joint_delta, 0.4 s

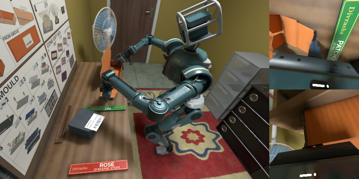R joints 77 65 -86 122 38 -68 73, 522 -274 27, 71 -6 -70, 10 99 1, 9. L joints 85 40 -83 86 93 -81 41, 538 162 29, 8 -24 -97, 9 97 -23, 0. Torso joints 254. Base. Camera 463 786 634, -11 -76 -64, -99 5 11

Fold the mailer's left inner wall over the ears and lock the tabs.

R491496494494494505507491 L432550576478623571404500 T499 B500500500
